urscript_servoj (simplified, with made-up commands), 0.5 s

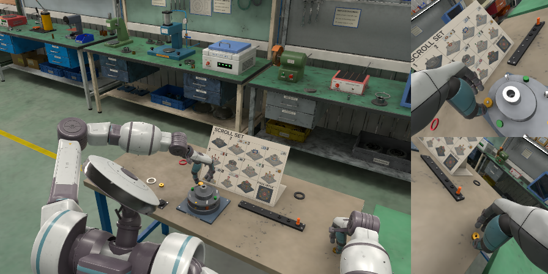R joints -19 74 65 104 90 -65 -11, 565 -678 46, 0 1 -100, 99 16 0, 30, tips 21 33 154, 33 83 155, 9 83 155. L joints 148 30 -112 103 87 -44 36, 768 -53 94, 0 0 -100, -75 67 0, 37, tips 20 -26 153, 34 -84 154, 9 -84 154. Torso joints 305. Base. Camera -526 -457 1104, 83 25 -50, 29 -96 0
right: servoj([-0.3315, 1.2895, 1.1365, 1.8162, 1.5726, -1.1406, -0.1868])
right: rq_move(190)
right: set_thumb([0.021, 0.033, 0.154])
right: set_index([0.033, 0.083, 0.155])
right: set_middle([0.009, 0.083, 0.155])
left: servoj([2.5864, 0.5256, -1.9533, 1.7960, 1.5124, -0.7755, 0.6281])
left: rq_move(175)
left: set_thumb([0.020, -0.026, 0.153])
left: set_index([0.034, -0.084, 0.154])
left: set_middle([0.009, -0.084, 0.154])
set_torso([0.305])
set_base([0.000, 0.000, 0.0000])

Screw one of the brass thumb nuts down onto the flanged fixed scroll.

right: servoj([-0.3315, 1.2885, 1.1375, 1.8182, 1.5717, -1.1415, -0.1858])
right: rq_move(189)
right: set_middle([0.009, 0.084, 0.155])
left: servoj([2.5847, 0.4758, -1.9337, 1.7924, 1.4867, -0.7907, 0.6912])
left: rq_move(189)
left: set_thumb([0.024, -0.033, 0.152])
set_base([0.000, 0.000, -0.0001])
